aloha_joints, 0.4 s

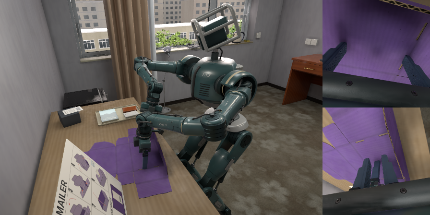R joints 100 22 -102 113 74 -69 25, 435 1 895, 35 18 -92, -89 36 -27, 22. L joints 83 33 -94 91 79 -78 48, 515 137 815, 12 -2 -99, 19 98 0, 110. Torso joints 319. Base. Camera 719 863 1437, -35 -83 -43, -91 41 -4
[1.455, 0.581, -1.642, 1.580, 1.384, -1.358, 0.833, 1.00, 1.748, 0.392, -1.784, 1.975, 1.289, -1.206, 0.438, 0.20, 0.319, 0.000, 0.000, 0.000]

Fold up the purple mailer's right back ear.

[1.435, 0.576, -1.653, 1.566, 1.375, -1.336, 0.824, 1.00, 1.747, 0.472, -1.761, 1.790, 1.463, -1.351, 0.686, 0.33, 0.317, 0.000, 0.000, 0.000]
